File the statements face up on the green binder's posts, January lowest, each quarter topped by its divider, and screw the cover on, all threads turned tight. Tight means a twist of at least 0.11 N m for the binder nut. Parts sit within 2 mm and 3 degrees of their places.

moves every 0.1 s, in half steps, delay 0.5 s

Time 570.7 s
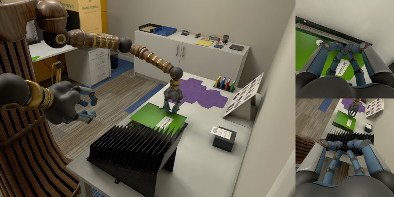C532 R453607403541561568567531432028t500477678i524501679m500524679r477500679e330553311 L552704545500600500592500538018t500519679i519500678m499481679r481500678e466609599

L498496501500518500500t500501500i501500500m500499500r499500500
Lt500501500i502500500m500499500
L498498501500490500500t500501500i502500500m500498500r499499500
L497498499500456500500t500502500i503500500m500497500r498499500
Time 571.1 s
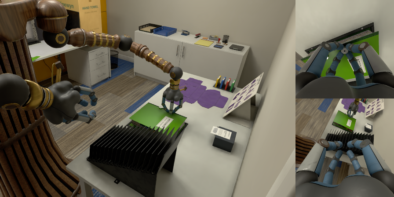C532 R453607403541561568567531432028t500477678i524501679m500524679r477500679e330553311 L552704545500600500595500469019t500519679i519501678m499481679r481500678e467605600

L497498499502422499500t500507499i506500500m500494499r494500499
L497500499502408499500r493501499
L497500499499408498500t500504500i504500501m501496500r496501500
L498498501499406498500
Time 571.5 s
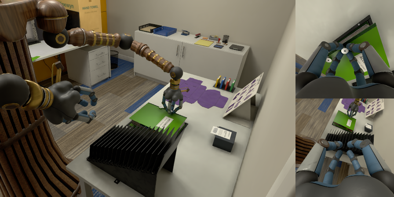C532 R453607403541561568567531432028t500477678i524501679m500524679r477500679e330553311 L552704545500600500593500464023t500521679i521500678m499479679r478500679e468605600

L497498499500406500500e501514493
L498498501500406500500
L498498501500406500500
L497500499500408500500e502514492
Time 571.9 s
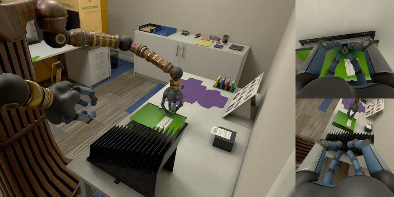C532 R453607403541561568567531432028t500477678i524501679m500524679r477500679e330553311 L552704545500600500596500527034t500527679i526500678m499473678r472500678e466608600

L499498498500408500500
L498496501500406500500
L497498499500406500500e501514493
L497498499500408500500
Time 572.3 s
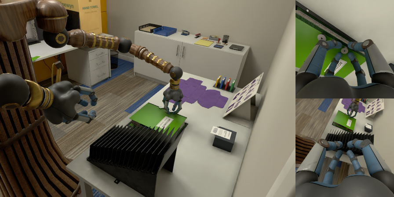C532 R453607403541561568567531432028t500477678i524501679m500524679r476500679e330553311 L552704545500600500555500584035t500527679i527500679m500473679r472500678e465612600

L497498499500406500500
L498500501500404500500e501518490
L500498500500404500500
L497498499500402500500
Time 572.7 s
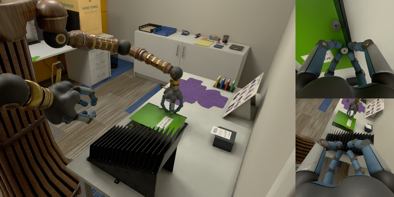C532 R453607403541561568567531432028t500477678i524501679m500524679r477500679e330553311 L552704545500600500487500599035t500527679i527500679m500473679r472500678e464615599

L497498499500402500500e499520489
L497498499500402500500
L498498501500402500500
L497500499500404500500e499522489
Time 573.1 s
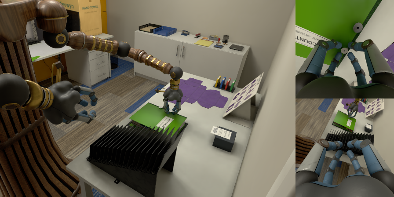C532 R453607403541561568567531432028t500477678i524501679m500524679r477500679e330553311 L552704545500600500424500565035t500527679i527500679m500473679r472500678e464619598

L497498499500404500500
L498496501502402499500e498522488
L497498499500402500500
L500498500500402500500e497522486
